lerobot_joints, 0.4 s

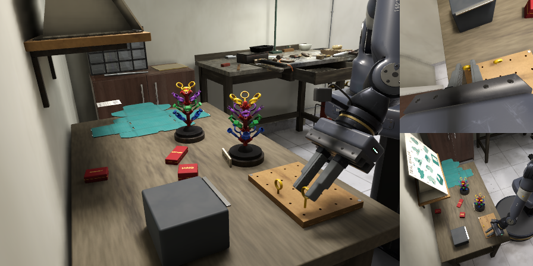R joints -35 52 95 -97 27 -51, 565 232 866, 69 -6 -72, -10 -100 -1, 21. Torso joints 521. Base. Camera 918 552 1151, -41 -84 -36, -89 46 -6
{"j1.pos": -35.0, "j2.pos": 51.8, "j3.pos": 94.9, "j4.pos": -96.5, "j5.pos": 26.8, "j6.pos": -50.9, "grip.pos": 19, "t1.pos": 521.4, "forward.pos": 0.0, "left.pos": 0.0, "turn_left.pos": 0.0}

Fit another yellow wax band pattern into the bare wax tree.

{"j1.pos": -28.7, "j2.pos": 38.5, "j3.pos": 98.8, "j4.pos": -69.7, "j5.pos": 22.9, "j6.pos": -57.9, "grip.pos": 18, "t1.pos": 521.4, "forward.pos": 0.0, "left.pos": 0.0, "turn_left.pos": 0.0}
